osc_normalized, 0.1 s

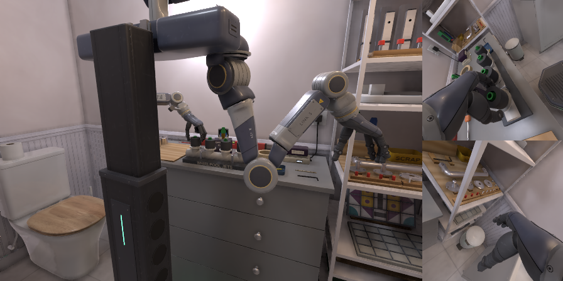R 208 -565 189, 0 1 -100, 50 -87 -1, 96, tips 15 -12 123, 21 106 124, 4 106 125, -13 107 122, -28 104 102. L 417 135 123, 0 1 -100, -14 99 1, 59, tips 15 -10 124, 23 -83 125, 7 -84 125, -10 -40 64, -21 -39 57. Base. Camera -524 -485 388, 85 47 -24, 48 -88 -1

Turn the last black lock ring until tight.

[0.000, 0.000, 0.000, 0.000, 0.000, 0.000, -1.00, 0.000, 0.000, 0.000, 0.000, 0.000, 0.000, 0.000, 0.000, 0.000, 0.000, 0.000, 0.000, 0.000, 0.000, 0.000, -0.004, -0.001, 0.001, 0.001, 0.005, 0.237, -0.22, 0.000, 0.000, 0.000, 0.000, 0.000, 0.000, 0.000, 0.000, 0.000, 0.000, 0.000, 0.000, 0.000, 0.000, 0.000, 0.000, 0.000, 0.000]
